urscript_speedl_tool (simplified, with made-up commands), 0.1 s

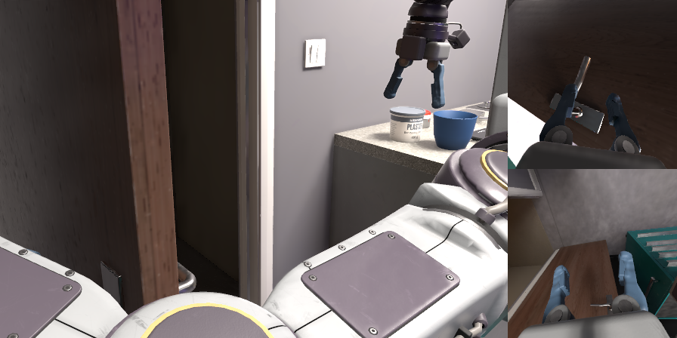R 267 142 798, -9 100 0, 70 6 -71, 72. L -234 258 402, 5 49 87, 26 -85 46, 43. Base. Camera 1332, 0 32 95, 100 0 0

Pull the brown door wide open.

right: speedl(in_tool([0.000, 0.000, 0.000, 0.00, 0.00, 0.00]), a=5)
right: rq_move(0)
left: speedl(in_tool([-0.026, 0.041, -0.081, 0.00, 0.13, -0.09]), a=5)
left: rq_move(102)
set_base([0.000, 0.000, 0.00])
